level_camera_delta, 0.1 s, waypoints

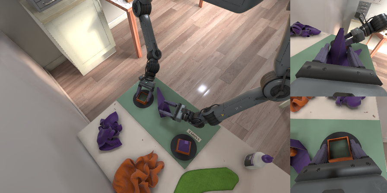R -114 861 464, -38 64 -67, -87 0 50, 71. L 19 812 364, -88 10 46, 46 0 89, 59. Base. Camera 892, -10 87 48, 99 11 0

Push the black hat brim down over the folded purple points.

R520490520500500500496 L501501500499500499499 B501499500
